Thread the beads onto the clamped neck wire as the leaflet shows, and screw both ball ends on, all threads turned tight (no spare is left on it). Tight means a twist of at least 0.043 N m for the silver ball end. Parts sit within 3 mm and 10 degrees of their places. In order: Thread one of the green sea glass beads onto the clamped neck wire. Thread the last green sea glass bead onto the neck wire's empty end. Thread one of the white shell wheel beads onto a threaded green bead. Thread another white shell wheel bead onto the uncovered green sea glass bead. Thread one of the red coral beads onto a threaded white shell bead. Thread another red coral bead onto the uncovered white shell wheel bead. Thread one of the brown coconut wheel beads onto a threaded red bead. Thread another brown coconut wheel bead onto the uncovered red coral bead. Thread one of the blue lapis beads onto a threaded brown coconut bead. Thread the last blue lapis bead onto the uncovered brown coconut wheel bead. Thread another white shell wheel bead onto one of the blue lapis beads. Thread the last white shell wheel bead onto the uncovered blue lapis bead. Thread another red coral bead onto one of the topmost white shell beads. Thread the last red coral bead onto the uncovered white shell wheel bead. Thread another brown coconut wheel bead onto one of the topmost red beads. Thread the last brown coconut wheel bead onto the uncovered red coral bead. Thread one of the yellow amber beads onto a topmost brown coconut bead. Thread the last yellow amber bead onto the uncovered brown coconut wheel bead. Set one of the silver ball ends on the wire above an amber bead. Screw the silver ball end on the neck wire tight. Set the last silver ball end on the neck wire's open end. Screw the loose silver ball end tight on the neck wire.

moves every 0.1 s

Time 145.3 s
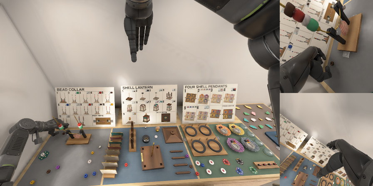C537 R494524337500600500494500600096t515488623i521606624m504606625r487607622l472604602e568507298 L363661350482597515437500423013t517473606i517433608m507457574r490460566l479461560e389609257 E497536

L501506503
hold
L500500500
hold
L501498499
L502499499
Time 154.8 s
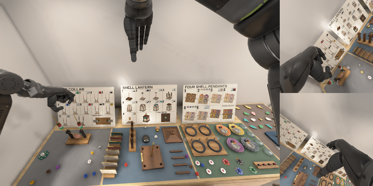C537 R494524337501600500494500600096t515488623i521606624m504606625r487607622l472604602e569507298 L410588337500600500463500407013t518473606i518433608m506456574r490460566l479461560e381592263 E497536

B493462500
B490450500
B489444500
B489445500
B491453500
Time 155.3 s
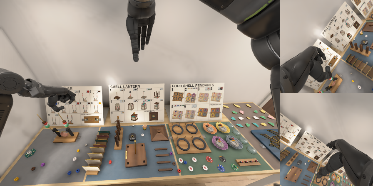C537 R495524337500600500494500600096t515488623i521606624m504606625r487607622l472604602e567507298 L410587337499600500462500407013t518473606i518433608m506456574r490460566l479461560e378592264 E497536

B493466500
B497482500
hold
hold
hold
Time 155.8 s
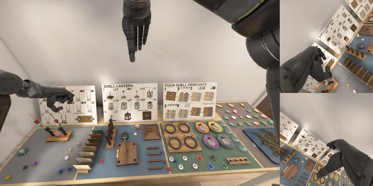C537 R493524337500600500494500600096t515488623i521606624m504606625r487607622l472604602e566506298 L409588337500600500463500407013t518473606i518433608m506456574r490460566l479461560e379592263 E497536

hold
hold
hold
hold
hold
